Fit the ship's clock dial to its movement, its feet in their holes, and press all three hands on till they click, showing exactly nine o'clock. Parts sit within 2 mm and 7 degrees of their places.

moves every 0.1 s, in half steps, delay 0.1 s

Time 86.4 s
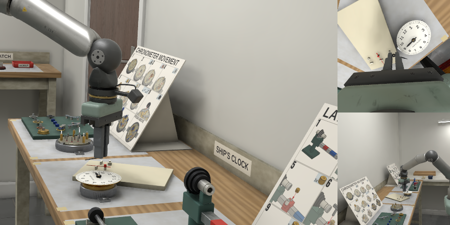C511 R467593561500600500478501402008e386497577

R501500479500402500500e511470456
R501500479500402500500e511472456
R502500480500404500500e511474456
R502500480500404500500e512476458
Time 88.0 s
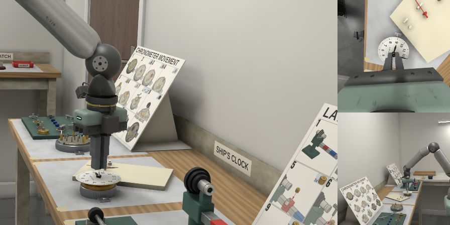C511 R468595545500600500572500570008e395484547

R500500500
hold
hold
hold
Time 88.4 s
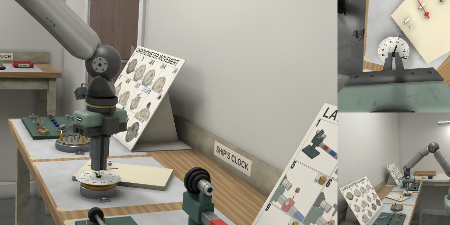C511 R468595545500600500572500570008e395484547

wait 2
R501500497
R501506497
R500510500
R500508500
R500502500
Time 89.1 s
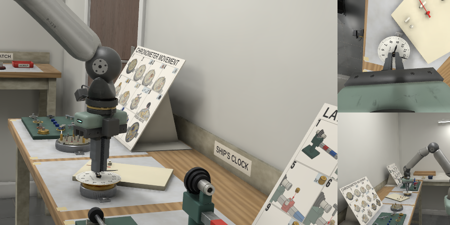C511 R468596544500600500572500570008e395485548

hold
hold
R500502500
R500506500
R500510500
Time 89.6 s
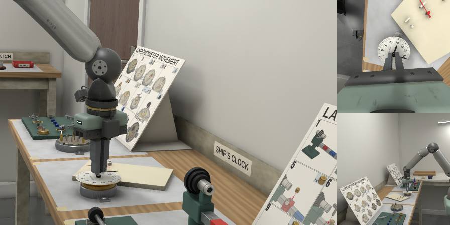C511 R468597544500600500572500570008e396485548

R500512500
R500510500
R498510501
hold
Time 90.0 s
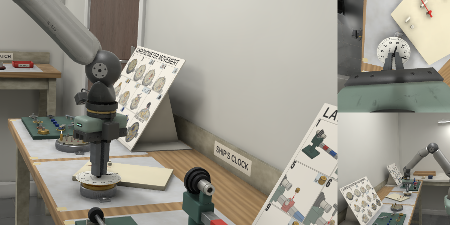C511 R468598544500600500572500570008e396485548

R498512501
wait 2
R498504501
R498498501
hold
R498496501
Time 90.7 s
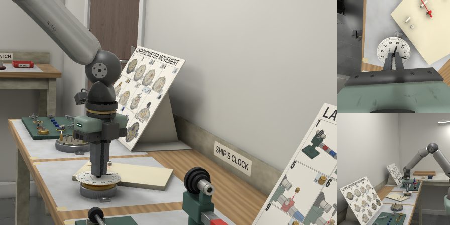C511 R468598544500600500572500570008e396485548

hold
hold
R500500500
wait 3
R500500500500500500514
hold
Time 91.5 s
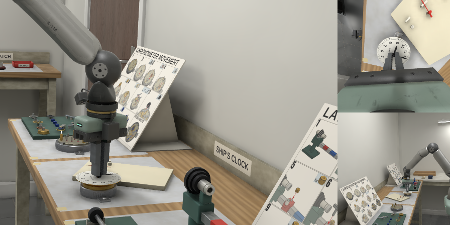C511 R468598544500600500572500570022e396485548

hold
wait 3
R500484500500500500493
R499468504500502500500
R498470526500522500500
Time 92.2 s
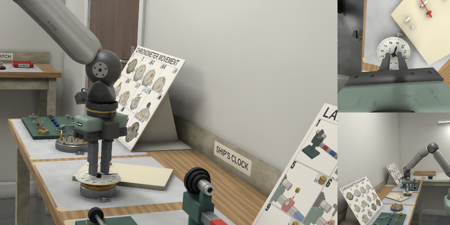C511 R468595545500600500572500569015e394484547

R499484555500544500500
R499494587500568500500
R499500606500586500500e483526571
R498510608500586500500e485534576
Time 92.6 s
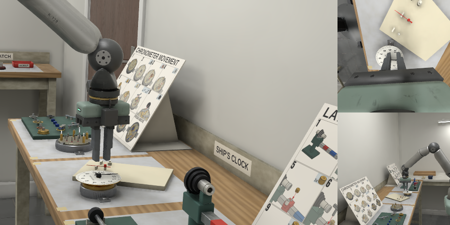C511 R468592559500600500594500535015e391487557

R498520595500576500500e491534568
R500524563500554500500
R500522534500530500500
R500514513502512499500
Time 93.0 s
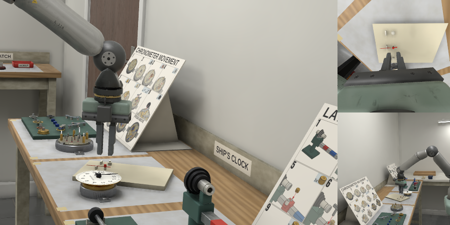C511 R468596577500600500599500487015e391493568

R499504504
R500500500500500500500
hold
R500500500
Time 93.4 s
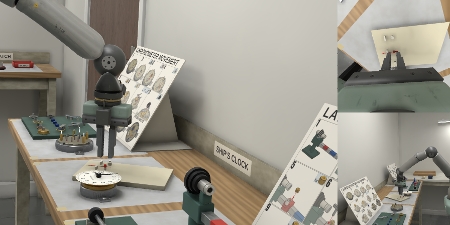C511 R468597578500600500599500484015e391493569

hold
hold
R500510500
R500520500
R500526500
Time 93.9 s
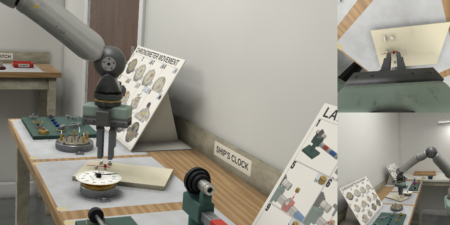C511 R468600578500600500599500484015e392494569

R500524500
R499516498
R499506498
R500502500
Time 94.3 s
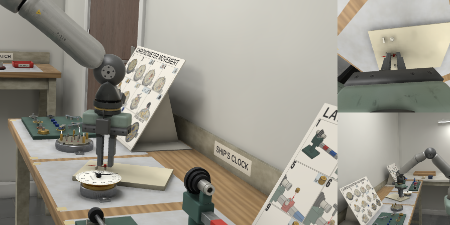C511 R468603577500600500599500484015e393495570

R500500500500500500485
R500500500
hold
hold
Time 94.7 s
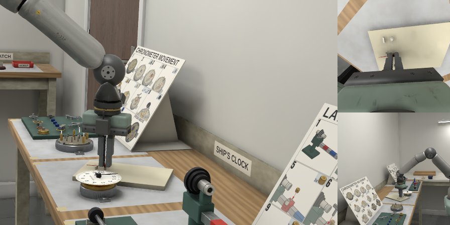C511 R468603578500600500599500484006e393495570

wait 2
R500484500
R499466498500504500500
R499456492500520500500
R501458483500540500500e480490498
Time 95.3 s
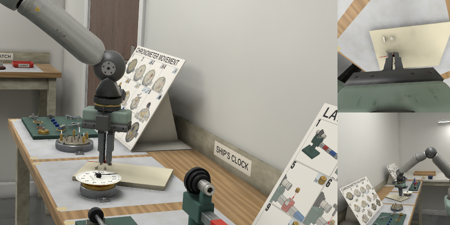C511 R468598577500600500598500481006e391493568

R502470474500564500500e484498508
R501486466500580500500e489504512
R502496461500588500500e494506515
R500500460500592500500e495510516
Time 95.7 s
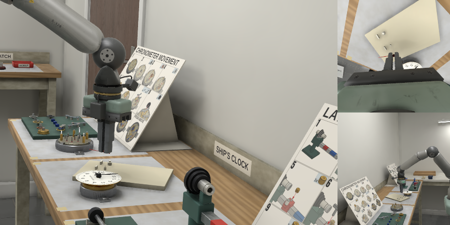C511 R469593571500600500576500434006e388493570

R500500460500594500500e497512518
R501502458500594500500e500516519
R501500460500594500500e501518521
R500500460500592500500e503520522
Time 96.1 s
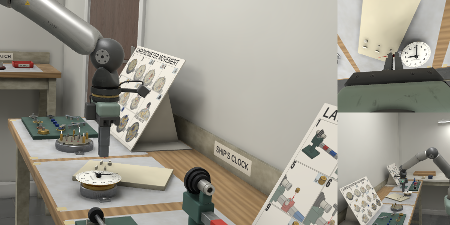C511 R468593562500600500513500401006e387496575

R500500460500592500500e505520522
R501500460500594500500e507522521
R501500460500594500500e509526520
R500502460500592500500e511526520
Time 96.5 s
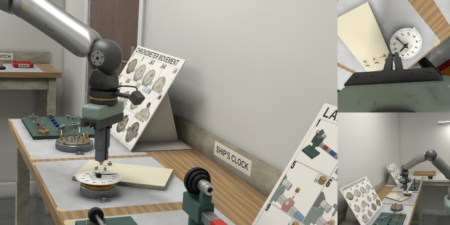C511 R468593553500600500444500417006e389501579

R501504464500584500500e513526519
R503506470500570500500e514524517
R499508479500548500500
R501510489500526500500
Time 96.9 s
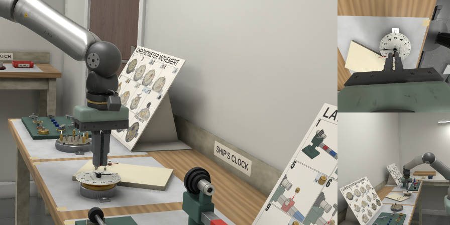C511 R468594545500600500407500462006e391506583

R501506496500510500500
hold
R500498500500500500500
hold
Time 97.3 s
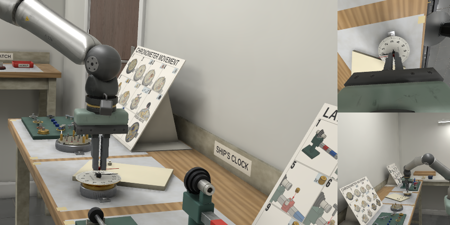C511 R468595544500600500405500469006e392507583

R500500500
hold
hold
R500504500
R500508500
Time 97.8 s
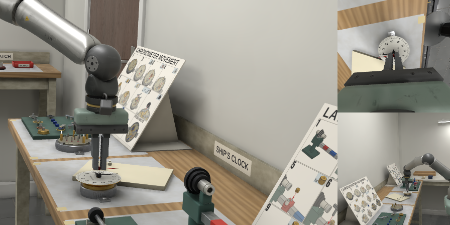C511 R468595544500600500405500469006e392507583

R500512500
R500514500
R500512500
R500514500
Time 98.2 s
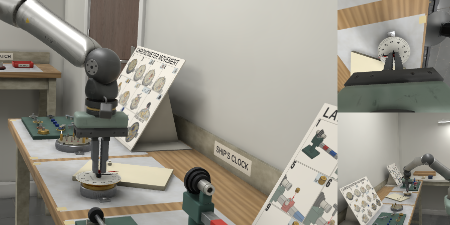C511 R468597544501600500405501469006e393507583

hold
hold
R500504500
R500498500
hold
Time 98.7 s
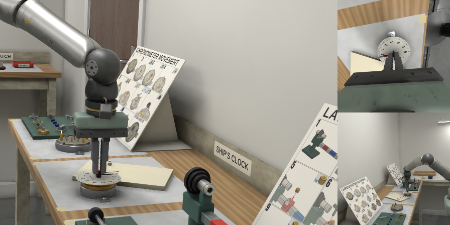C511 R468597544500600500405500469006e393507583

hold
R500498500500500500513
hold
hold
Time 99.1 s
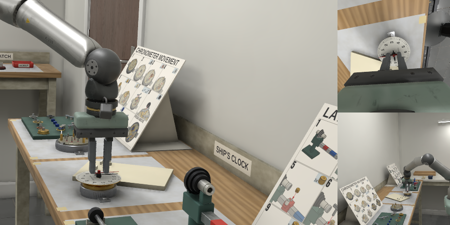C511 R468597544500600500405500469019e393507583

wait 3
R500486500499500498500
R498470501501500496540
R494456500505500482540e456466493
R489446497508500466540e426448486
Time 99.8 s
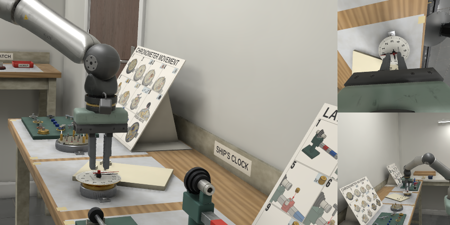C511 R468592545504600501405504469033e387503582

R484440497512500454540e402432471
R484442495515502449540e393428455
R484454495512502454523e409440452
R486468496508502466500
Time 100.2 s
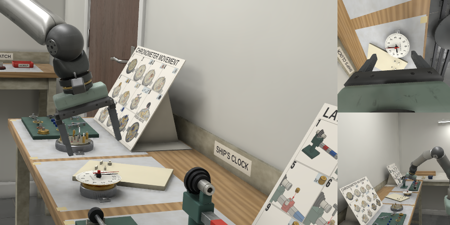C511 R465580544538592509412539472109e366488574

R495484497505502482500
hold
hold
hold
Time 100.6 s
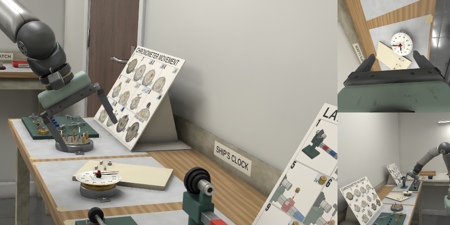C511 R464576543549586511418550474110e361485571

hold
hold
hold
hold
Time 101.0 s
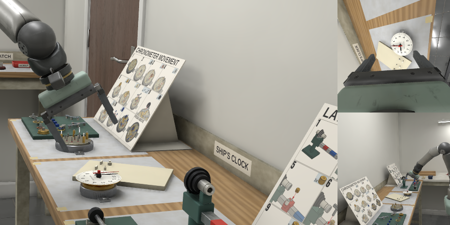C511 R464576543549586511417550474110e361485571

hold
hold
hold
hold
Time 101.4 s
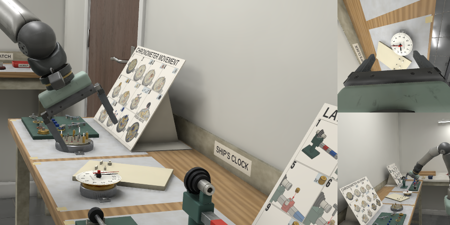C511 R464577543549586511417550474110e362485571

done
